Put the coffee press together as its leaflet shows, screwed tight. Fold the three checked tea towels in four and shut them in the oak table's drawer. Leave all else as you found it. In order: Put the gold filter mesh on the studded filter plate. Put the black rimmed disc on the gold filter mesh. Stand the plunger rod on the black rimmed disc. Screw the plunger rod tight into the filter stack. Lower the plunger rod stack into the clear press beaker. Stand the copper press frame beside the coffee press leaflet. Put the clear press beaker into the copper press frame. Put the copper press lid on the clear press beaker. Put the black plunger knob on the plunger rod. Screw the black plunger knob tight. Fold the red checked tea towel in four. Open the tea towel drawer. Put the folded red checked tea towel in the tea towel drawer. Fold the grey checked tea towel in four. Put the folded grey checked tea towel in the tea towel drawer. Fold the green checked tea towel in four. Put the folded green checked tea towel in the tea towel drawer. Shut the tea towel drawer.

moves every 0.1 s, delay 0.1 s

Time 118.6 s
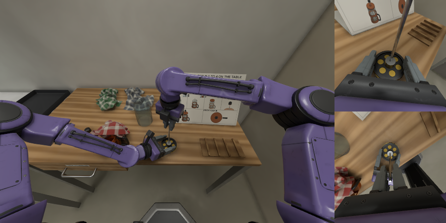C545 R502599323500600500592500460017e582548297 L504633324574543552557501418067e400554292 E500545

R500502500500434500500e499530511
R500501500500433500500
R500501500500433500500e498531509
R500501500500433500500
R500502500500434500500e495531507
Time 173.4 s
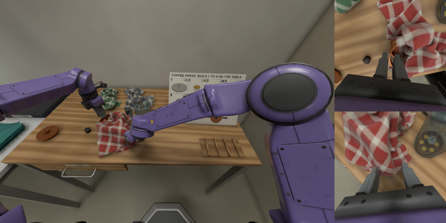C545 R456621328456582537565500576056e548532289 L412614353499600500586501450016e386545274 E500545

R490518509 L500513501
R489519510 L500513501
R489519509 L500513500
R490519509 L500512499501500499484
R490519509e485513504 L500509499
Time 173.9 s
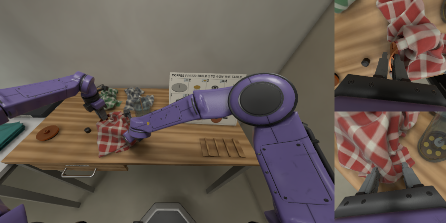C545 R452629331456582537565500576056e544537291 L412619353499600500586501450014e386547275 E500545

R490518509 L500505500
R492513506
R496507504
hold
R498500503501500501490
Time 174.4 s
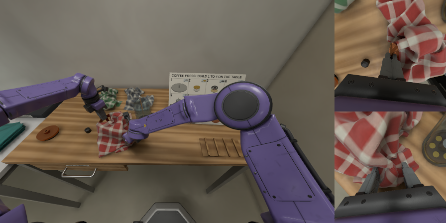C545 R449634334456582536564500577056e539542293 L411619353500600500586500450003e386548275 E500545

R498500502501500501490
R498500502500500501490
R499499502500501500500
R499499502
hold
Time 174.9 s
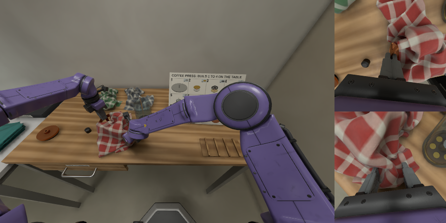C545 R449634334456582537564500577046e539542294 L411619353500600501586501450003e386548275 E500545

R499500501500500501490
R499500501500500501490
R499500501500500501490
R499500501500501500490
R500501501500500500490
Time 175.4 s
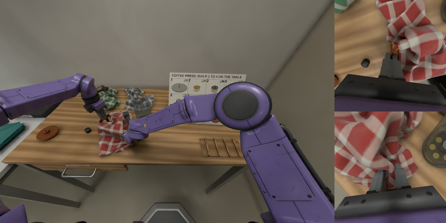C545 R449634334456582537564500577026e539542294 L412619353500600500586500449003e386548275 E500545

R500501500500500500490
R500501500500500500492
R500501500500500500492
R500501501500500500495
hold
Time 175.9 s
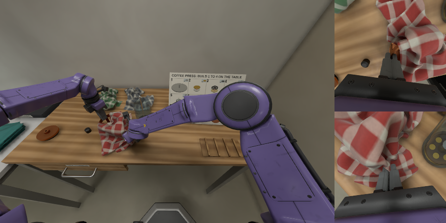C545 R449634334456582537564500576007e539542293 L412619353500600501586500449003e386548275 E500545

hold
hold
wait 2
R501497499 L499501500
R503492497 L498497499
R504488495 L496493499
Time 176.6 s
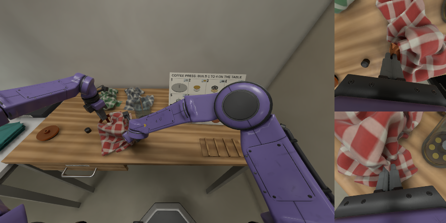C545 R449633334456582537564500576006e539542293 L411619353500600500586500449003e386548275 E500545

R505487494 L496489499
R505487494 L496487499
R505487495 L495487500499500500500
R505488496 L492490500
R505489497 L487494500
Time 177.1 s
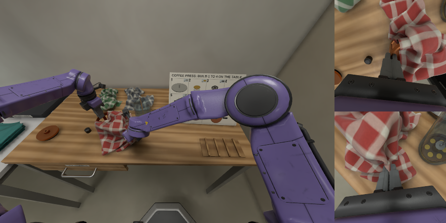C545 R451627332456582537564500577006e543538292 L409615353499600500586501449003e385546273 E500545

R506490497 L484496500
R506489496 L483497500
R506489496 L483497500
R506489497 L483497500
R506490497 L483497499
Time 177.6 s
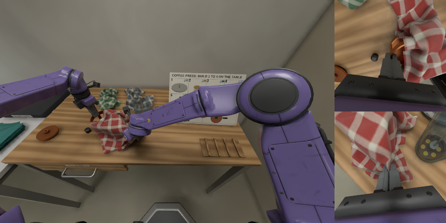C545 R453622330456582537564500577006e546534290 L403613353500600500586500449003e385546272 E500545

R506490497 L483497500
R506490497 L483497500
R505490497 L485498500
R504493498 L489498499
hold
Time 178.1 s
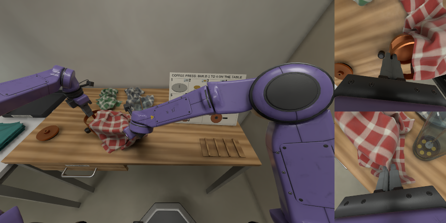C545 R456617329456582537564500576006e550532289 L395612353499600500586500449003e383547271 E500545

R501500499 L499500499
hold
hold
hold
hold
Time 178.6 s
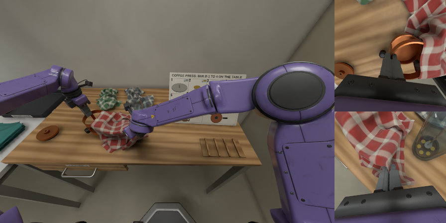C545 R456617329456582537564500577006e551531289 L394611353499600500586501449003e383547270 E500545

hold
hold
hold
hold
hold
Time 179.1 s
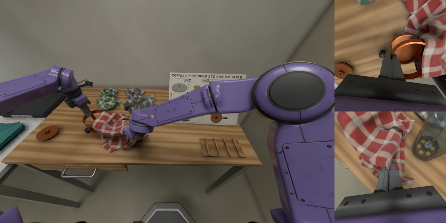C545 R456617329456582537564500577006e551531289 L394611353499600500586500449003e383547270 E500545

hold
hold
hold
hold
hold
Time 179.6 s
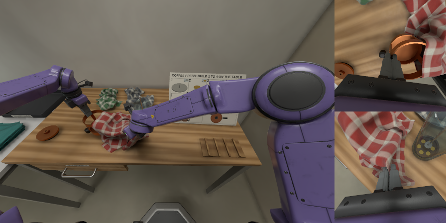C545 R456617329456582537564500576006e551531289 L394611353499600500586500449003e383547270 E500545

hold
hold
hold
hold
hold
hold
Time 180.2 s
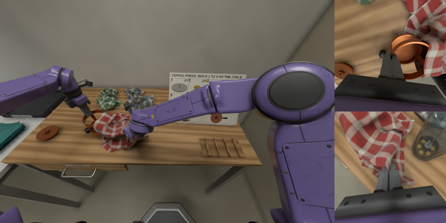C545 R456617329456582537564500576006e551531289 L394611353499600500586500449003e383547270 E500545

hold
hold
hold
hold
hold
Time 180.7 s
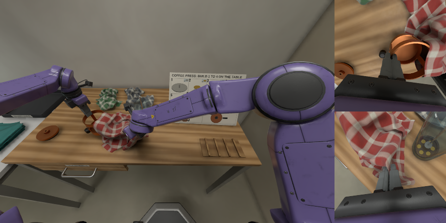C545 R456617329456582537564500577006e551531289 L394611353499600500586500449003e383547270 E500545

hold
hold
hold
hold
hold
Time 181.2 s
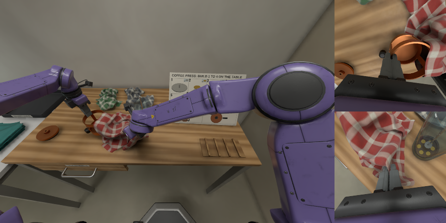C545 R456617329456582537564500576006e551531289 L394611353499600500586500449003e383547270 E500545

hold
hold
hold
hold
hold
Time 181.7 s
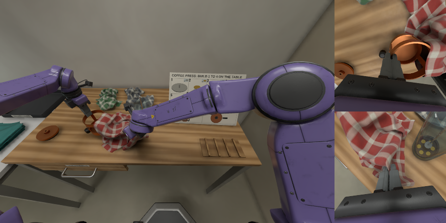C545 R456617329456582537564500576006e551531289 L394611353499600500586500449003e383547270 E500545

hold
hold
hold
hold
hold
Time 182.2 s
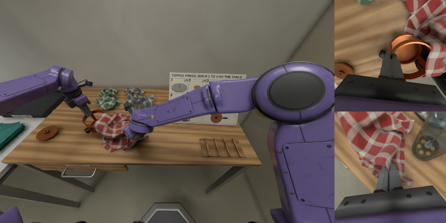C545 R456617329456582537564500577006e551531289 L394611353499600500586500449003e383547270 E500545

hold
hold
hold
hold
hold
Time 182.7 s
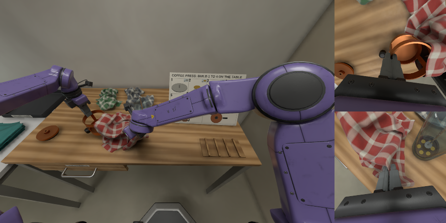C545 R456617329456582537564500576006e551531289 L394611353499600500586500449003e383547270 E500545

L496496499
L491492499
L487489498
L486489498
L486490498
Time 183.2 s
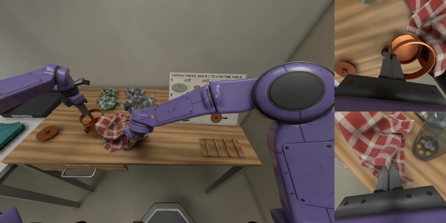C545 R456617329456582537564500577006e551531289 L391609352499600500586500449003e383547269 E500545

L486490498
L486489498
L485489498
L483492498
L481495497
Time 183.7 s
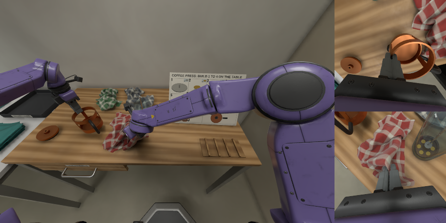C545 R456617329456582537564500576006e551531289 L385604352500600500586500449003e382546268 E500545

L480497497
L479497497
L479497497
L479498497
L479498497
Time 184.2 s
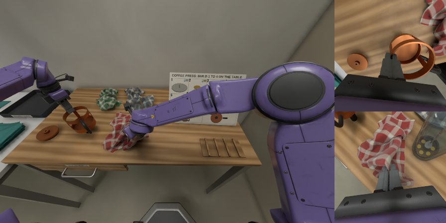C545 R456617329456582537564500576006e551531289 L376603351499600500586500449003e381546267 E500545

L479498497
L479498497
L479498497
L479497498
L480497498
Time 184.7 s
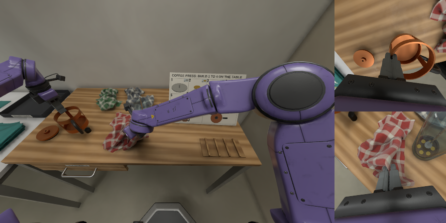C545 R456617329456582537564500576006e551531289 L366602350500600500586500449003e381547267 E500545

L487498498
hold
L499500499
hold
hold
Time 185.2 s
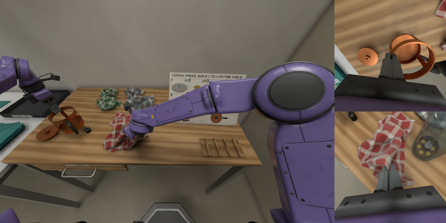C545 R456617329456582537564500576006e551531289 L362601349499600500586500449003e381548267 E500545

hold
hold
R494507502
R488513505
R482518506e478512504
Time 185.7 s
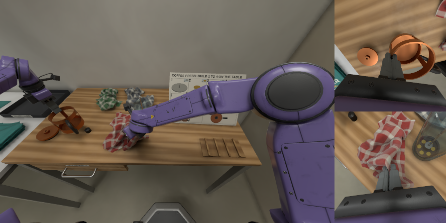C545 R455618329456582537564500577006e550532289 L362601349499600500586501449003e381548267 E500545

R481518507
R481518507
R482518507
R482519507
R482518506500500500540
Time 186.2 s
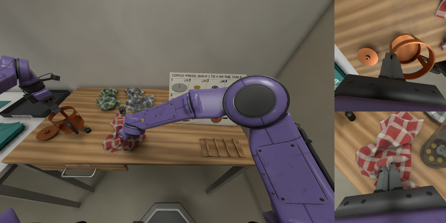C545 R447626333456582537564500576006e542538292 L362601349499600500586501449003e381548267 E500545

R487513504500500500540
R493506502500500501540
R499502500501500501514
hold
R501500500
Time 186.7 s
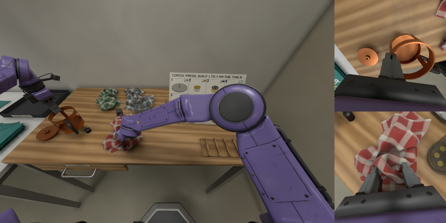C545 R443630334456582537564500576056e537543293 L362601349499600500586500449003e381548267 E500545

R502498499500500500500
R510489494
R520478488
R527470483
R529467481
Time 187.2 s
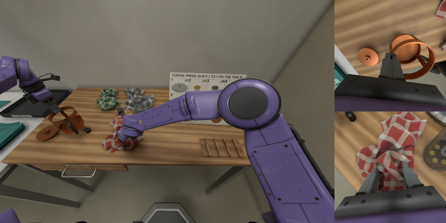C545 R447625331456582537564500576056e540539292 L362602349500600500586500449003e381547267 E500545

R530467481e531471485
R531468482500500500538
R539474487502498503500
R548479492505495507500
R556484496507492511500
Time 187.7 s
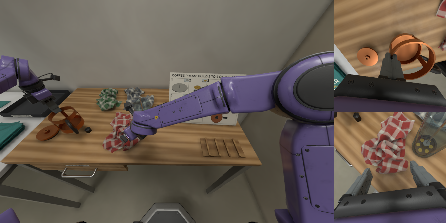C545 R461611325454580538564500577094e555527285 L362601349500600500586500449003e381547267 E500545

R559485497507491512500
R559486496507491512500
R558486496507491512500
R558487496507492512500
R559487496507492512500
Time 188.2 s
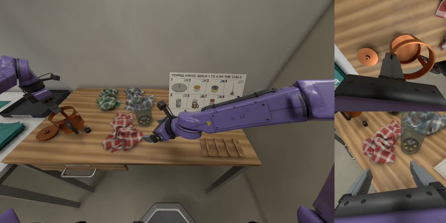C545 R485604323436566539553501585094e585525278 L362601349499600500586500449003e381547267 E500545

R559486496507492512500
R558486495508491512500
R558489496507491512500e526492446
R557494497505492511500e518495454
R546498499503494508500e514500468
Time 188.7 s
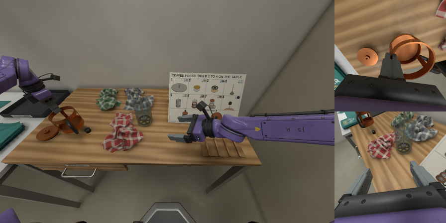C545 R510598322420548537542500591094e609529259 L362601349499600500586500449003e381548268 E500545

R532501499501496505500e512506481
R519501498500496503500e521521489
R515501498500497503500e534540489
R513500498500497503500e542559489
R515500499501498503500e542571487
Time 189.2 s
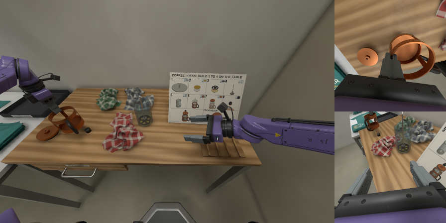C545 R523598321414541532535501594094e619534249 L362601349500600500586500449003e381547267 E500545

R515500500501498503500e535576487
R516501501501498502500e528578485
R518501501501498502500e520588484
R524501501501498503500e509599481
R530502501501498504500e501592477
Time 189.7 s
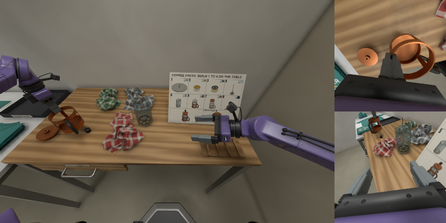C545 R529597320411536529531501595094e633567243 L362601349499600500586500449003e381547267 E500545

R534502500501497505500e494569478
R540501499502495506500e493544477
R549500498503493508500e494527476
R557499497504492510500e496513478
R562498497504491511500e498505482
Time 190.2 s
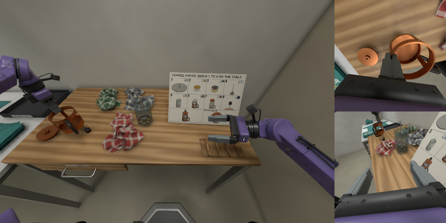C545 R546597321407527525526501597094e632597233 L362601349499600500586500449003e381547267 E500545

R550498497503492509500e499502491
R529498498
R509499499
R500499500
hold
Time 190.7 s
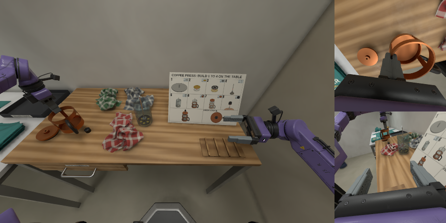C545 R561596320403518518518500598094e631599228 L362601349499600500586501449003e381547267 E500545

hold
L510499497500498499500
L525498492500494499500
L538497488500491499500
L544496485500489500500
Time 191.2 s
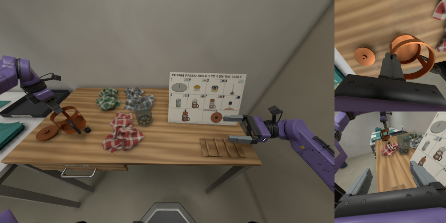C545 R561596320403518518518500598094e631598228 L366601348500600500588500453003e380547265 E500545

L546496484499488499500
L546497485499488499500
L545497485499488499500
L545497485499489499500
L545496485499489499500
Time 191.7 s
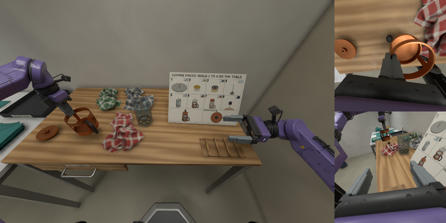C545 R561596320403518518518500598094e631598228 L386599342499600500595501469003e377546258 E500545

L546496485499489499500
L549497486500488499500
L553499486500487499500
L558500487500486499500
L560500487499486499500
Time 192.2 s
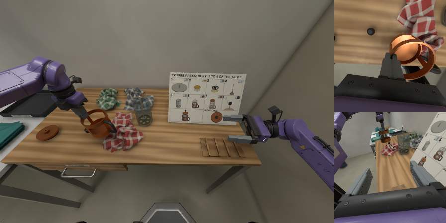C545 R561596320403518518518500598094e631598229 L407598336500600501599500487003e377545256 E500545

L561500488499486499500
L561500487499486499500
L561501487500486499500
L560501487500486499500e519484517
L560500488500486499500
